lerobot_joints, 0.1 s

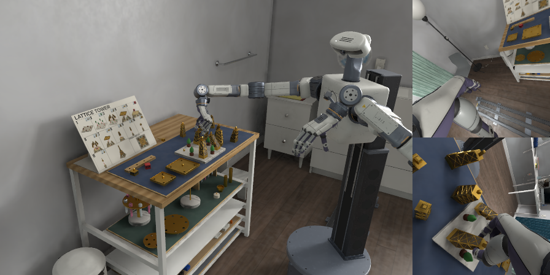R joints 76 38 -67 44 103 -89 -144, 687 -333 103, 52 13 -84, -67 67 -31, 12, tips 15 28 125, 15 64 125, 6 45 62, -11 42 56, -22 41 51. L joints 20 81 16 131 83 -94 39, 405 363 299, 0 0 -100, -100 0 0, 96, tips 15 12 123, 21 -106 124, 4 -106 125, -13 -107 122, -28 -104 102. Torso joints 656. Base. Camera 975 1350 806, -18 -90 -40, -98 19 1
{"right_j1.pos": 76.3, "right_j2.pos": 38.1, "right_j3.pos": -66.7, "right_j4.pos": 44.5, "right_j5.pos": 102.6, "right_j6.pos": -89.4, "right_j7.pos": -143.7, "right_grip.pos": 12, "right_thumb_x.pos": 14.9, "right_thumb_y.pos": 27.9, "right_thumb_z.pos": 124.6, "right_index_x.pos": 15.1, "right_index_y.pos": 64.3, "right_index_z.pos": 125.4, "right_middle_x.pos": 6.4, "right_middle_y.pos": 45.3, "right_middle_z.pos": 62.3, "right_ring_x.pos": -10.5, "right_ring_y.pos": 42.5, "right_ring_z.pos": 55.8, "right_little_x.pos": -21.9, "right_little_y.pos": 41.4, "right_little_z.pos": 50.8, "left_j1.pos": 19.6, "left_j2.pos": 81.5, "left_j3.pos": 15.6, "left_j4.pos": 131.3, "left_j5.pos": 82.6, "left_j6.pos": -93.9, "left_j7.pos": 38.6, "left_grip.pos": 100, "left_thumb_x.pos": 15.0, "left_thumb_y.pos": 12.0, "left_thumb_z.pos": 123.1, "left_index_x.pos": 21.1, "left_index_y.pos": -105.7, "left_index_z.pos": 124.2, "left_middle_x.pos": 4.0, "left_middle_y.pos": -106.2, "left_middle_z.pos": 125.3, "left_ring_x.pos": -12.6, "left_ring_y.pos": -106.9, "left_ring_z.pos": 121.5, "left_little_x.pos": -28.2, "left_little_y.pos": -104.4, "left_little_z.pos": 102.2, "t1.pos": 656.5, "forward.pos": 0.0, "left.pos": 0.0, "turn_left.pos": 0.0}

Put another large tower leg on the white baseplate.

{"right_j1.pos": 76.5, "right_j2.pos": 38.2, "right_j3.pos": -66.7, "right_j4.pos": 44.6, "right_j5.pos": 102.6, "right_j6.pos": -89.6, "right_j7.pos": -143.6, "right_grip.pos": 23, "right_thumb_x.pos": 14.9, "right_thumb_y.pos": 19.9, "right_thumb_z.pos": 124.6, "right_index_x.pos": 15.1, "right_index_y.pos": 73.3, "right_index_z.pos": 125.5, "right_middle_x.pos": 6.4, "right_middle_y.pos": 44.3, "right_middle_z.pos": 67.4, "right_ring_x.pos": -10.5, "right_ring_y.pos": 42.5, "right_ring_z.pos": 58.8, "right_little_x.pos": -21.9, "right_little_y.pos": 41.4, "right_little_z.pos": 53.8, "left_j1.pos": 19.6, "left_j2.pos": 81.4, "left_j3.pos": 15.7, "left_j4.pos": 131.3, "left_j5.pos": 82.6, "left_j6.pos": -93.9, "left_j7.pos": 38.6, "left_grip.pos": 100, "left_thumb_x.pos": 15.0, "left_thumb_y.pos": 12.0, "left_thumb_z.pos": 123.1, "left_index_x.pos": 21.1, "left_index_y.pos": -105.7, "left_index_z.pos": 124.2, "left_middle_x.pos": 4.0, "left_middle_y.pos": -106.2, "left_middle_z.pos": 125.3, "left_ring_x.pos": -12.6, "left_ring_y.pos": -106.9, "left_ring_z.pos": 121.5, "left_little_x.pos": -28.2, "left_little_y.pos": -104.4, "left_little_z.pos": 102.2, "t1.pos": 656.5, "forward.pos": -0.1, "left.pos": -0.2, "turn_left.pos": 0.0}
